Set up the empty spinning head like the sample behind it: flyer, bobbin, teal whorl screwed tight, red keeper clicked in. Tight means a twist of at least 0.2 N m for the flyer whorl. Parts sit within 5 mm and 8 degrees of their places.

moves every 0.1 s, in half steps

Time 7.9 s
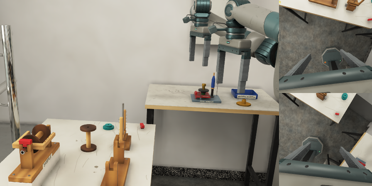C516 R572567614500600500471500596128e589513695 L583571514500600500471500596128e622525443

R502498498 L502498498
B502501500
B508503498
R502498498 L502500498 B516505497
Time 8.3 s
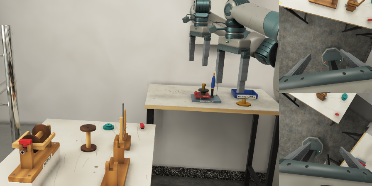C516 R571567613500600500472500596128e588513695 L581570514500600500472500596128e621525442

B524508495
B531510494
B538513493
B544515492
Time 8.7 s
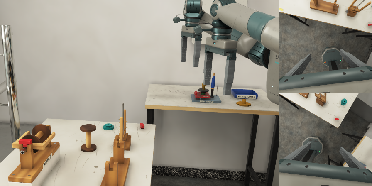C516 R559567606500600500473500596128e579514689 L567571507500600500473500596128e608525436

B548516491
B551517490
B554518490
B555518489
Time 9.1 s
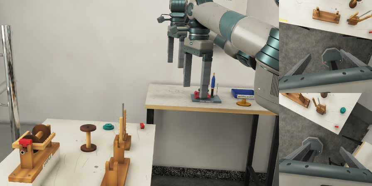C516 R540567597500600500476500597128e563514679 L545571497500600500476500597128e584525425

B555518489
B554518490
B552517491
B548516491
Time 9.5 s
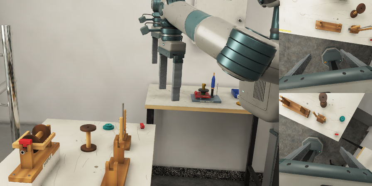C516 R521567588501600500479500598128e546513669 L523571488500600500479500598128e559525415

B543515491
B538513492
B532510494
B524508496
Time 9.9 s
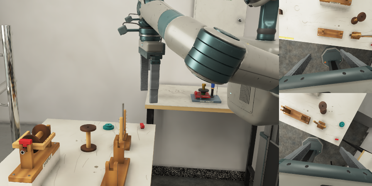C516 R507567582501600500481500598128e534513663 L507571482500600500481500598128e541525407

B516506497
B509503498
hold
hold
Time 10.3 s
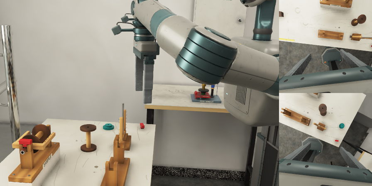C516 R505567581500600500482500598128e530513661 L504571481500600500482500598128e536525405

hold
hold
hold
hold
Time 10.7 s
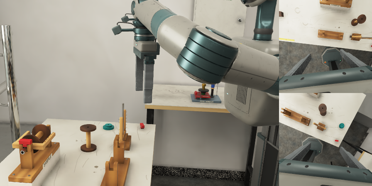C516 R505567581501600500482500598128e530513661 L504571481500600500482500598128e536525406

hold
hold
hold
hold
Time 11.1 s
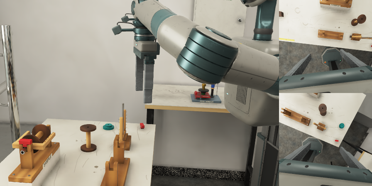C516 R505567581500600500482500598128e530513661 L504571481500600500482500598128e536525406

hold
R495506495 L509492493e507492495
R485516490 L522484485500498500500e518480486
R466536482500498500500 L542468471500494500500e538462470
R447552473500496500500 L560456457500492500500e556452456
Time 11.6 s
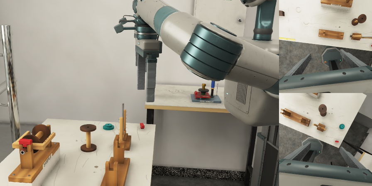C516 R502569580501600500482500598128e529514659 L507569479500600500481500598128e539522404

R428570465 L576442443500490500500e579434447
R417580458500496502500 L584434436500488500500e588438442
R411586457500496502500 L586432436500488500500e585452444
R409588457500494502500 L582438442500488498500e575470449
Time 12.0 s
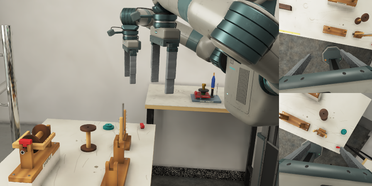C516 R491580575501600500480500598128e520519653 L518560471500600500475500597128e553511394

R407588456500494502500 L566450452500490498500
R407590456 L551462464
R407590456500496502500 L535474476
R406590458500494502464 L522482485500498500500
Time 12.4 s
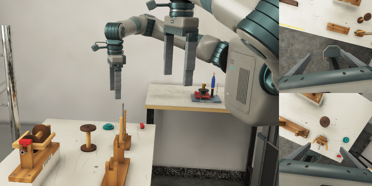C516 R474597567501600500477500597128e510526643 L529552463500600500470500595128e561509389

R406590458e448544431
R408588459500494504500 L508494497
R414582461
R422574464500496504500
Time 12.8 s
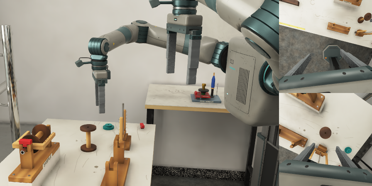C516 R458612560501600500473500596092e502533632 L530551462500600500470500595128e563508388

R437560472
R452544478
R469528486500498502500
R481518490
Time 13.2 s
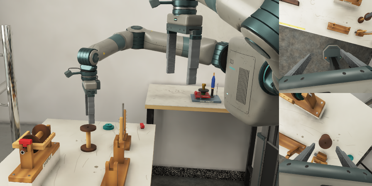C516 R449621556501600500472500596092e498539624 L530551462500600500470500595128e563508388

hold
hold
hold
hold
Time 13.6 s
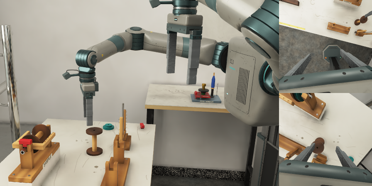C516 R448622555500600500472500596092e497539623 L530551462500600500470500595128e563508388

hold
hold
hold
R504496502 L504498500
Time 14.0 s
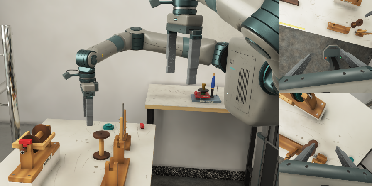C516 R448622555500600500472500596092e497539623 L530551462500600500470500595128e563508388

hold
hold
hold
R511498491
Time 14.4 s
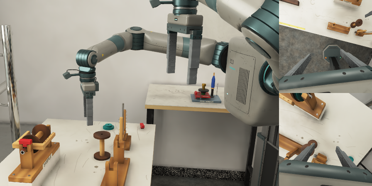C516 R448622555500600500472500596092e497539623 L530551462500600500470500595128e563508388

R523498479500498500500
R544496455500496502500
R564496435500494502500e491488471
R578500419500492500500
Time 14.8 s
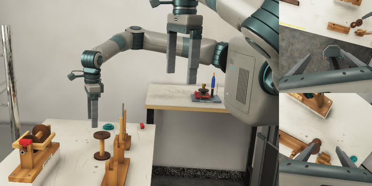C516 R455622548499600500470500595092e497538621 L530551462500600500470500595128e563508388

R583506417500492500500
R564530435
R539556460498496500500 L502498502
R518568484
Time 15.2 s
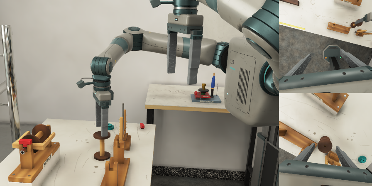C516 R464627537499600501467499594092e495539615 L530551462500600500470500595128e563508388

R508564497
R504546500
R504530502
R502514500
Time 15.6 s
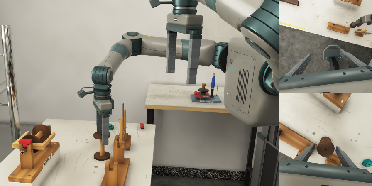C516 R465635537500600500466500594092e494545614 L530551462500600500470500595128e563508388

R502506500
hold
R502500502500500500469
hold
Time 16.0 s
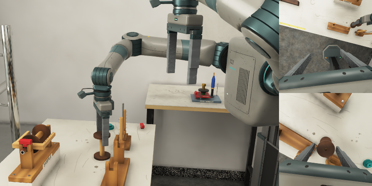C516 R465636537500600500466500594077e494545614 L530550462500600500470500595128e563508388

hold
hold
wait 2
R502486500500500500490
R502472500500498500500
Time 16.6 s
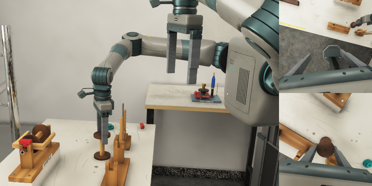C516 R465635537500600500466500594068e494545614 L530551462500600500470500595128e563508388

R504444502500494500500e504466502
R505418507500488500500
R512394518500484500500
R520382531500480500500
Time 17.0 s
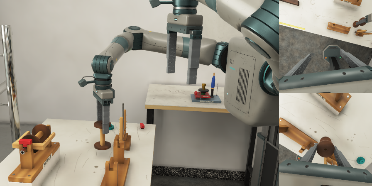C516 R466622539500600500460500592068e495538616 L530551462500600500470500595128e563508388

R525376539500478500500
R529374544500478498500e529436544
R527372544502478498500
R527374544502478500500
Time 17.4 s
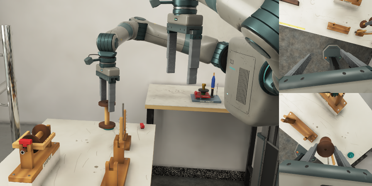C516 R470601546500600500449500586068e500528624 L530550462500600500470500595128e563508388

R525382541502478500500
R524396537500480500500
R520416531500486498500
R515436522500490498500e517470512
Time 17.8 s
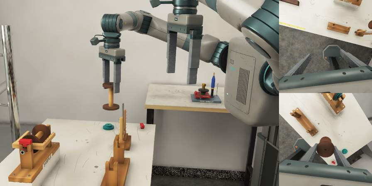C516 R473585551500600500440500580068e505520630 L530550462500600500470500595128e563508388

R510456515500492500500
R507470509
R505484505
hold
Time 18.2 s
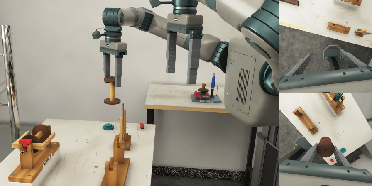C516 R474580553500600500438500578068e507517632 L530550462500600500470500595128e563508388

hold
hold
R509498507
R520498515
R535500526
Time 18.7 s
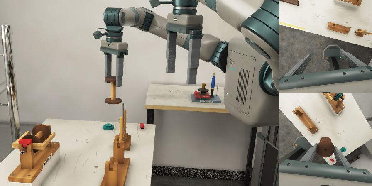C516 R476580554500600500438500578068e507517633 L530551462500600500470500595128e563508388

R548502536
R551502541
R548504538
R535508528
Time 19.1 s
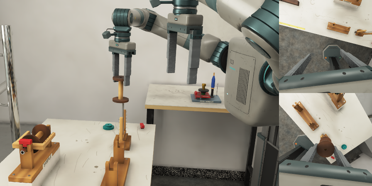C516 R483581560499600499438500578068e511518640 L530550462500600500470500595128e563508388

R524512517
R513516508
R508518503
R504516500
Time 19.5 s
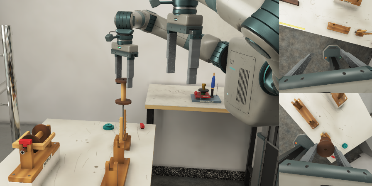C516 R485584562500600500438500578068e512520643 L530551462500600500470500595128e563508388

R502514500
hold
hold
hold
hold
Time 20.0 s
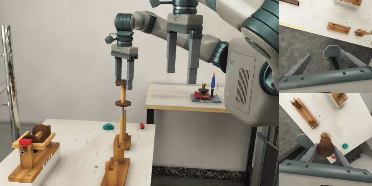C516 R485586562500600500438500578068e512521643 L530550462500600500470500595128e563508388

R504508500e497498494
R504524500
R502550500
R502576500
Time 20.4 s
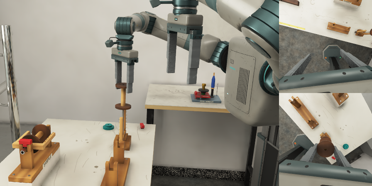C516 R485591562500600500438500578068e511522643 L530550462500600500470500595128e563508388

R502598500
R502608500e484552498 L502498500
R504608500e484552496
R504602500e485548492
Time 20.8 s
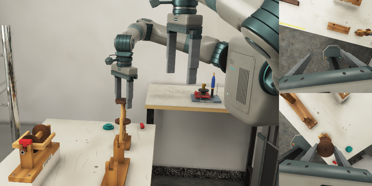C516 R485608562500600500438500578068e509530643 L530550462500600500470500595128e563508388

R504584500
R502566500
R502544500
R502528500500500500520
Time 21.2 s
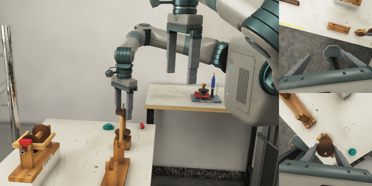C516 R485619562500600500438500578067e507536643 L530550462500600500470500595128e563508388

R502512500
hold
hold
hold
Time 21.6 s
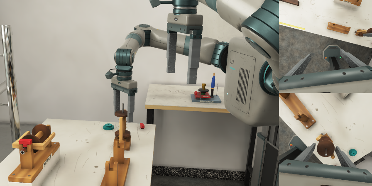C516 R485621562500600500438500578087e507537643 L530550462500600500470500595128e563508388

hold
R502486500
R502468500500502500500
R502436500500504500500
R501408504500508500500
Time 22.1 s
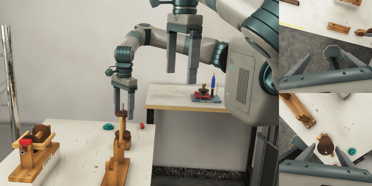C516 R485617562500600500438500579087e508535643 L530550462500600500470500595128e563508388

R493388523500510500500e522446515
R484388546500514500500
R470420581500514500500
R461460608500514500500
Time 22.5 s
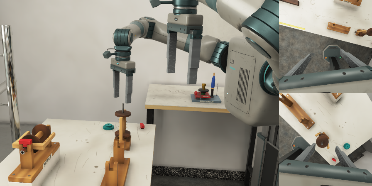C516 R483599568500600500444500583087e513528648 L530550462500600500470500595128e563508388

R452498625500512500500e552524571
R450520631502512500500e550530567
R449532633502512500500e549530560
R450538631502512500500
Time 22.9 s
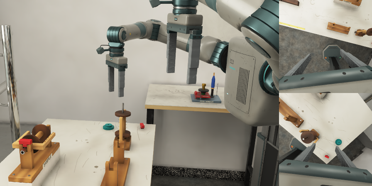C516 R474601589500600499450501587087e522532660 L530550462500600500470500595128e563508388

R452548625502512500500
R455562617502512500468
R464586598502512502500
R473608575502512502500e510542515
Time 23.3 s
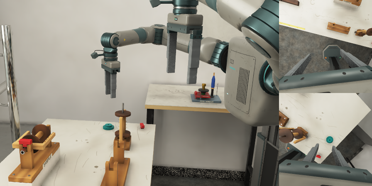C516 R466611609501600500456501590056e528539667 L530550462500600500470500595128e563508388

R484620544502512502500
R493618521502510502500
R499600508502508502500
R502578500500506500500
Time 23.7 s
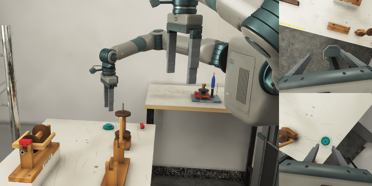C516 R464628615500600500461500592055e528546668 L530550462500600500470500595128e563508388

R502552500
R504532499
R502516498500502502500
hold
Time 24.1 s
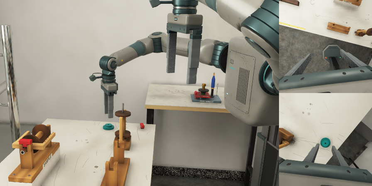C516 R464638615501600500463500593055e527548667 L530550462500600500470500595128e563508388

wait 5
R502496498
hold
hold
R502506498
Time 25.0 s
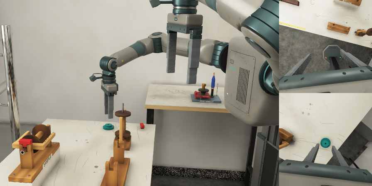C516 R464638615500600500464500593055e527549668 L530550462500600500470500595128e563508388

R502520498
R502540498
R500554498
R500556498e483520488
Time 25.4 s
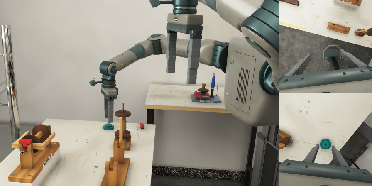C516 R464645614500600500464500593055e526551667 L530550462500600500470500595128e563508388

R500550498e484514486
R502536498
R502522498
R502510500
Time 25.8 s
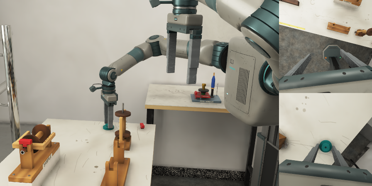C516 R464651614500600500464500593055e525553665 L530550462500600500470500595128e563508388

hold
hold
R502498498500500500471
hold
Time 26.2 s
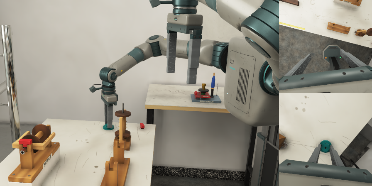C516 R464652614500600500464500593034e525553665 L530550462500600500470500595128e563508388

hold
hold
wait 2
R502484500500500500490
R502468500500498500500
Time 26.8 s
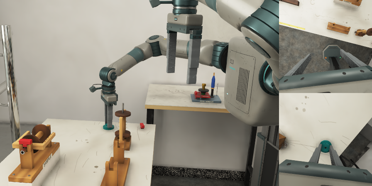C516 R464651614500600500463500593034e525553665 L530550462500600500470500595128e563508388

R502436498500492500500
R502406498500486500500
R502380498500480500500
R502364498500476500500
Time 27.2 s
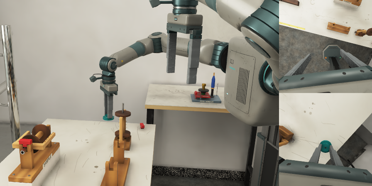C516 R464636614500600500456500590034e527549667 L530550462500600500470500595128e563508388

R502356498500472500500e511448505
R505356495502472500500e508446501
R509360477502470500500e495448489
R518370454502468498500e486450480
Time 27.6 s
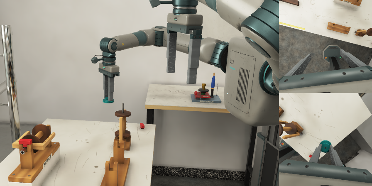C516 R464613613499600500442500581034e529540668 L530550462500600500470500595128e563508388

R526394423500466498500e474452469
R533420395500468498500
R539448376500468500500
R543468366500470500500
